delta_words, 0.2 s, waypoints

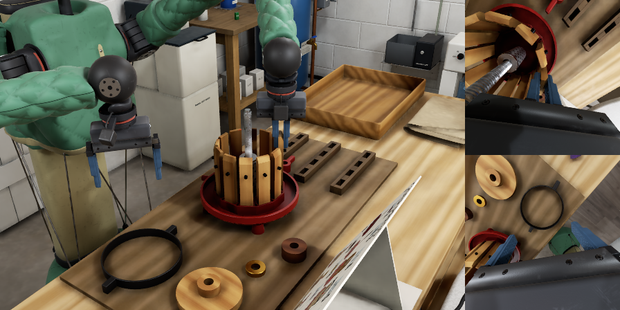R -230 533 874, 0 100 0, -98 0 -19, 110. L 96 568 1069, 1 100 0, 99 -1 -10, 11. Camera 1629, -2 49 87, 100 3 0

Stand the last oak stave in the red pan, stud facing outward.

R right 0 tipaway 0 L down 11 tipaway 0 close 11
